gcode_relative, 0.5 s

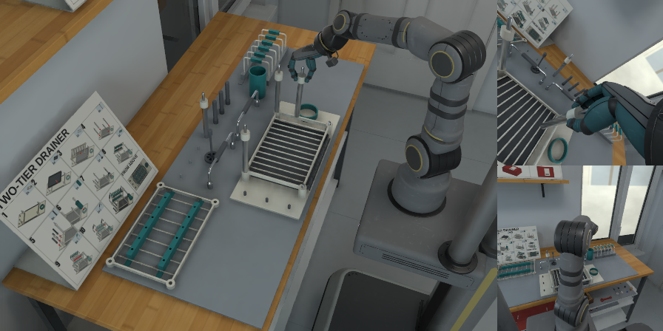R 440 -171 248, 0 0 -100, 100 -6 0, 17, tips 13 23 104, 20 51 105, 6 52 105. Base. Camera 156 947 1141, 25 -63 -74, -93 -37 0

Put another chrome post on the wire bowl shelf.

G91 G1 X-60.3 Y-35.4 Z-14.1 A-0.2 B-0.1 C2.1 S1.9
